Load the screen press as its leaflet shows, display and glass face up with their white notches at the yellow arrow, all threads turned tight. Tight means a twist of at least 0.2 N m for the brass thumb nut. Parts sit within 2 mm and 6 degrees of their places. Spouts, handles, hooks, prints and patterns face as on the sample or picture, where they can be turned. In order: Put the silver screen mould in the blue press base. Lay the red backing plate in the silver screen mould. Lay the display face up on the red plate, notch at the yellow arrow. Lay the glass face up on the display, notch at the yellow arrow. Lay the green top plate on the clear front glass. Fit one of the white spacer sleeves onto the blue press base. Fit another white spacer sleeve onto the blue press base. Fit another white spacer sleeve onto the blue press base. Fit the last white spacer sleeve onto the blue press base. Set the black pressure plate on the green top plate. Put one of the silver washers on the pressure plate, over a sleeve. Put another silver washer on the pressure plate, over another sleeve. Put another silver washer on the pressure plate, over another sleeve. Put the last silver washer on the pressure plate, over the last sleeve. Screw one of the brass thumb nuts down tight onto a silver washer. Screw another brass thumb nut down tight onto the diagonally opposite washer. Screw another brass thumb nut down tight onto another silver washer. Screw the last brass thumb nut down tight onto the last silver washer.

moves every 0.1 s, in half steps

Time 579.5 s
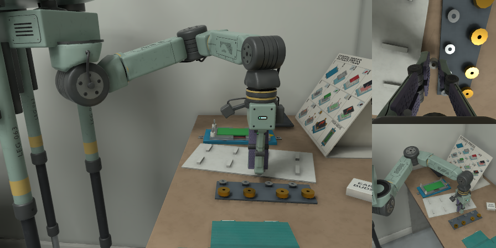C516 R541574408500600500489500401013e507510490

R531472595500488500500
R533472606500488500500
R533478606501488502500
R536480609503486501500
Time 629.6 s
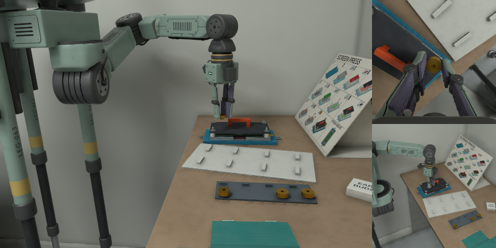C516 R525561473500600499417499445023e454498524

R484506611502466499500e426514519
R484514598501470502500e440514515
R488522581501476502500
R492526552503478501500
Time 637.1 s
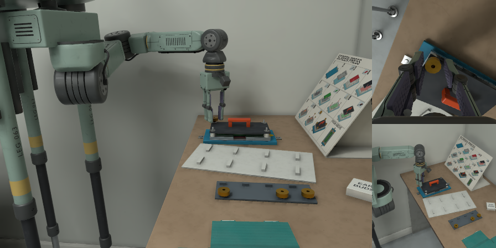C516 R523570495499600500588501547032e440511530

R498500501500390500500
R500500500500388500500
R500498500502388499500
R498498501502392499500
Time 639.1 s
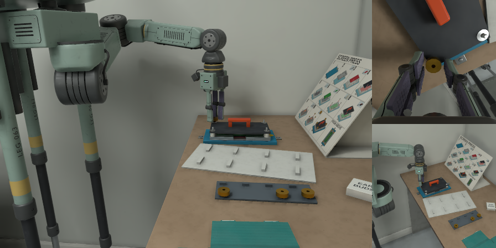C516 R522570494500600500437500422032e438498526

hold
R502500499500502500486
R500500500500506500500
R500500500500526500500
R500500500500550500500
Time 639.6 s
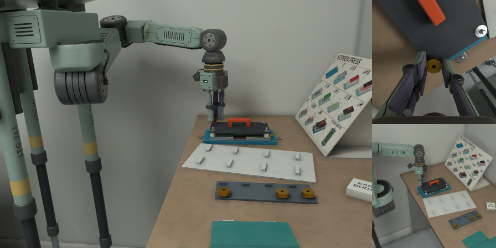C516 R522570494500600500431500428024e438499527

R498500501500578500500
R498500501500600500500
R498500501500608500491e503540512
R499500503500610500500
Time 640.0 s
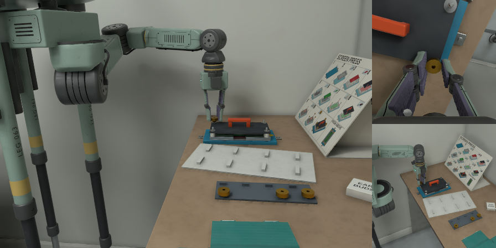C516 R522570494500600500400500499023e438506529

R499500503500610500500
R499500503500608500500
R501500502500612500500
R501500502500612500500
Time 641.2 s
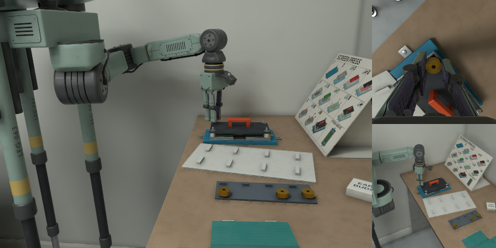C516 R522570495500600500573500568023e441523532

R502500499500608500500e499484498
R502500499500610500500
R502500499500610500500
R501500497498612501500e503506501
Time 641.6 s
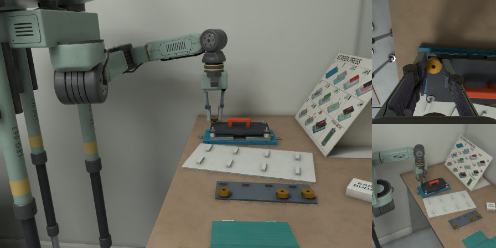C516 R522570495500600500598500483023e441522532

R499500498498610501500e499486498
R499500498500612500500
R499500498500610500500
R499500498500610500500
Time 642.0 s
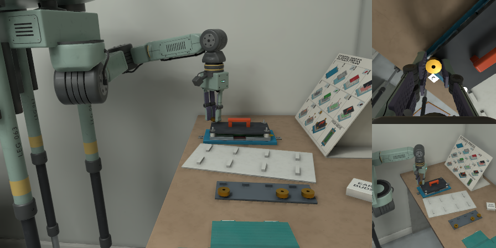C516 R522570494500600500553500415023e441523532

R499500498500610500500
R499500498500606500500
R497500499500590500500
R497500499500568500510
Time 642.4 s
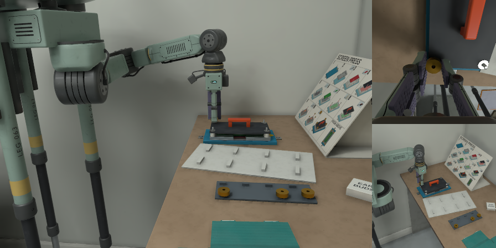C516 R522570494500600500484500401023e442526532

R498500501500538500509
hold
R500500500500502500500
R500500500500496500500
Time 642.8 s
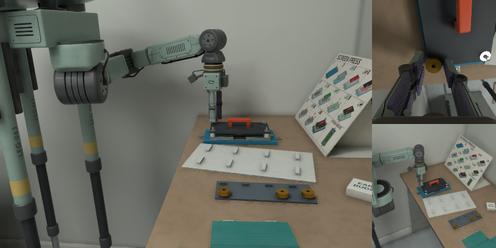C516 R522570494500600500474500404032e442527532

R500500500500474500500
R500500500500448500500
R502500499500420500500e493458497
R502500499500398500500e489438495
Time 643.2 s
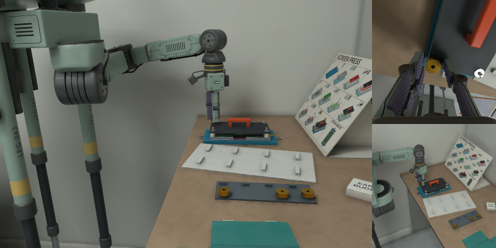C516 R522570494500600500521500402032e441523532

R501500502500392500500
R501500502500392500500
R501500502500392500500
R500498500500392500500
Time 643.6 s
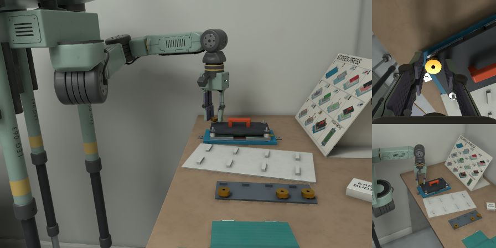C516 R522570494500600500586501448032e440515531

R500500500500392500500
R500500500500388500500
R500500500499388498500e495484496
R500500500500390500500
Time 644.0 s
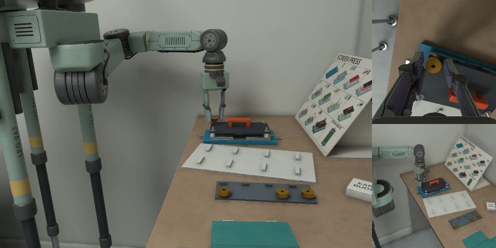C516 R522570494500600500596500529032e439510530

R498500501500388500500
R501500502502390499500
R498500501500392500500
R500500500500392500500
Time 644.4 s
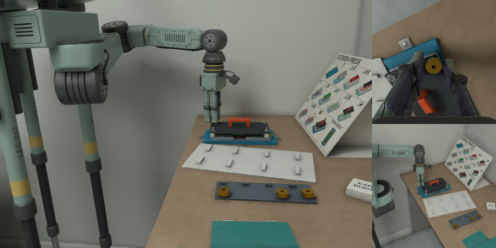C516 R522570495499600500542500591032e439504528

R500498500500390500500e497484495
R498500501500390500500e497498499
R498500501500390500500e498510504
R498500501500390500500e498502501
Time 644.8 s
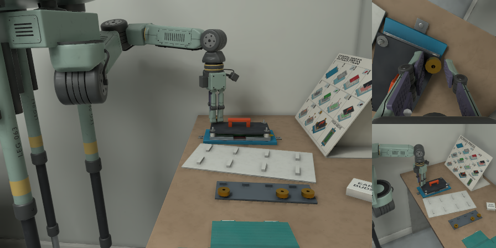C516 R522570495500600500462500592032e438502528

R500500500500388500500e499510503
R499500498502390499500e503506501
R499500498500390500500e501494497
R500500500500392500500e501504502
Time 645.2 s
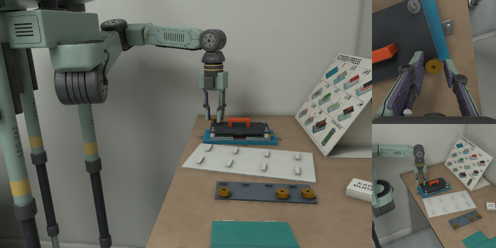C516 R522570495500600500410500543032e438502528

R500500500500390500500
R500500500500390500500e502498499
R500500500500390500500e501506502
R500500500500394500500
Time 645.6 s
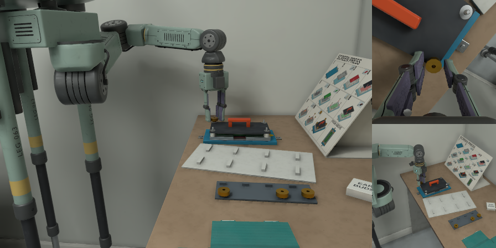C516 R522570495500600500412500453032e438503528

R499500498500410500500
R499500498500434500500
R500500500500464500500
R503500501500488500500
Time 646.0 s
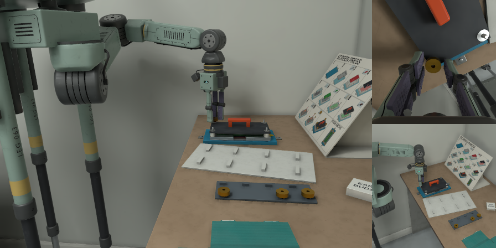C516 R522570494500600500438500421032e438498526

hold
R500500500
R500500500500500500486
hold
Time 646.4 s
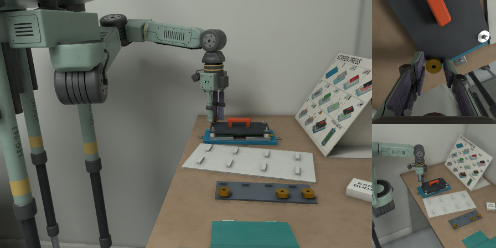C516 R522570494500600500438500421028e438498526

R500500500500506500500
R498500501500528500500e499516506
R498500501500552500500
R500500500500578500500
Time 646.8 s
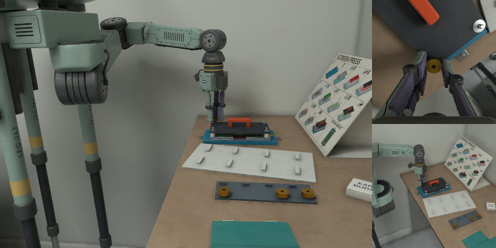C516 R522570495500600500419500441023e438501527

R500500500500598500492
R500500500500608500500
R500500500500612500500
R498500501500610500500e504536509
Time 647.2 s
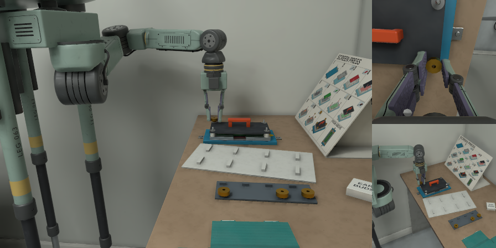C516 R522570495500600500402500519023e439507529

R498500501500610500500
R498500501498610501500
R500500500498610501500
R500500500500612500500
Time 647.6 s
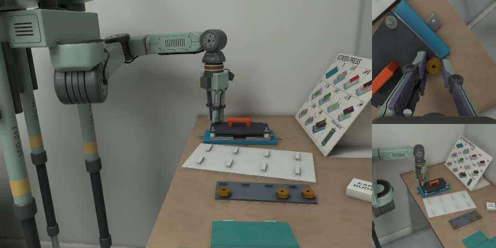C516 R522570495500600500448500585023e439514531

R500500500500612500500
R500500500500610500500
R500500500500610500500e505530504
R500500500500610500500
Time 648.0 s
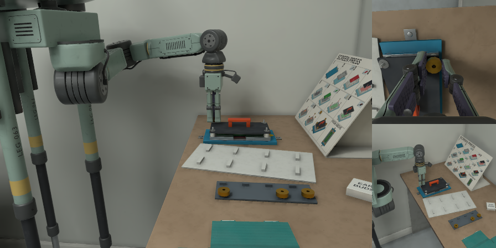C516 R522570495500600500518500598023e441519531

R500500500500610500500
R500500500500612500500
R500500500500608500500e502496499
R500500500500608500500e499486498
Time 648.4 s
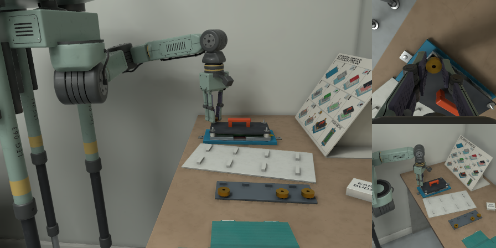C516 R522570494500600500590500544023e441522532

R500500500500610500500
R500500500500612500500
R500500500500610500500
R500500500500612500500e501484497
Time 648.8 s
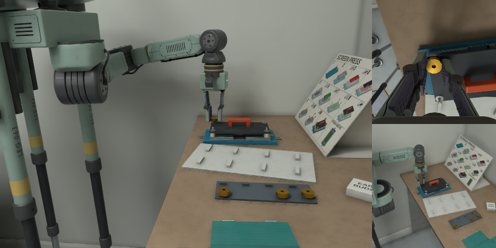C516 R522570494500600500596500472023e441524532

R500500500500610500500
R500500500500610500500e502498499
R500500500500610500500
R500500500500610500500
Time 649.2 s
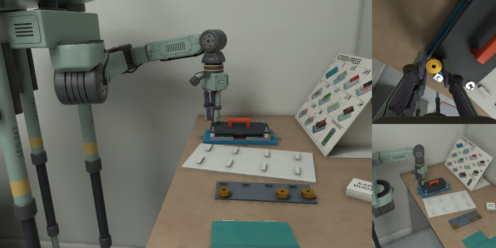C516 R522570494500600500535500406023e441523532

R500500500500608500500
R500500500500590500500
R500500500500568500510
R500500500500538500509
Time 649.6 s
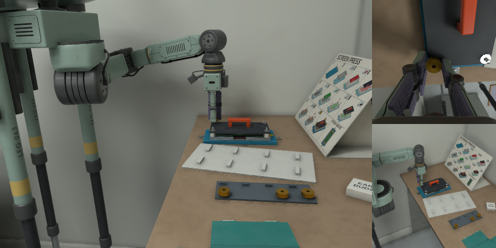C516 R522570495500600500479500402024e441526532

hold
hold
R499500498500494500500
R499500498500474500500
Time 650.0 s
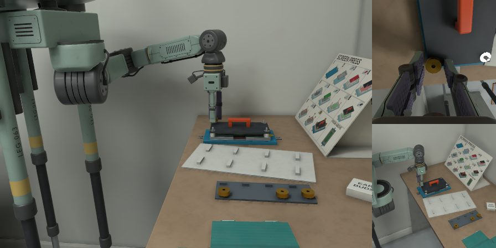C516 R522570494500600500477500403032e441526532

R500500500500448500500
R503500501500420500500
R503500501500400500500
R500500500500392500500
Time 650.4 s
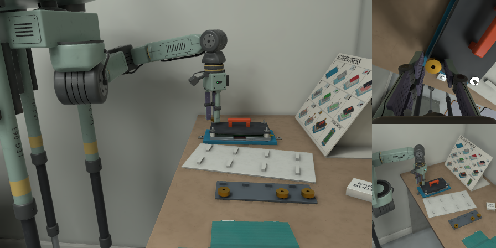C516 R522571494500600500539500408032e441523532

R500500500500392500500
R500498500500388500500
R501500502500388500500
R501500502500390500500
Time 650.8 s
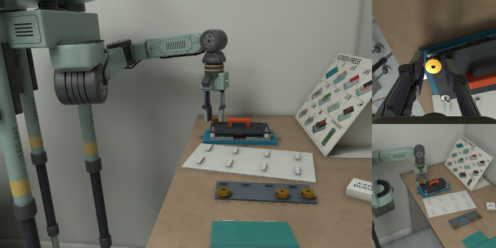C516 R522571494500600500594500467032e441519531

R500500500500388500500
R500500500500388500500
R500500500500390500500
R499500503500388500500
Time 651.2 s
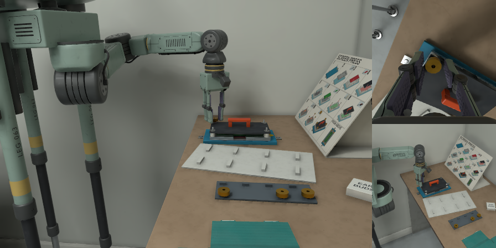C516 R523571495499600500588500548032e440513531

R498498501500390500500
R500500500500388500500
R500500500502390499500
R500500500502390499500
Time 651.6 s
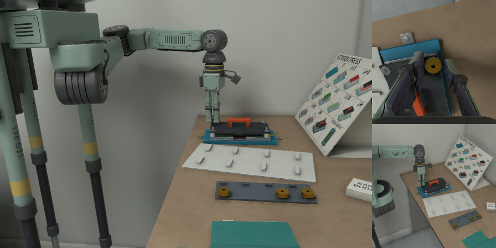C516 R522570495500600500523500597032e439507529

R497500499500388500500
R498500501500390500500
R500498500500390500500e499494498
R500500500500390500500e498510504
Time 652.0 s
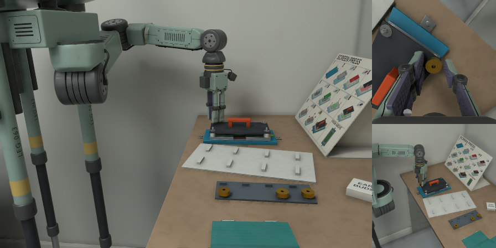C516 R522570495499600500443500582032e439502528

R500500500500388500500
R498500501502390499500e498502501
R497500499502388499500e498504501
R499502498500390500500e499496498
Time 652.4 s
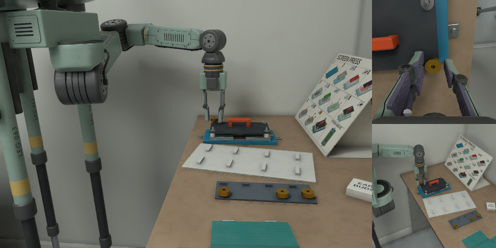C516 R522571495500600500401500514032e438502528

R500500500500392500500e501504502
R502498499500388500500
R502500499500392500500e500480493
R500500500500412500500
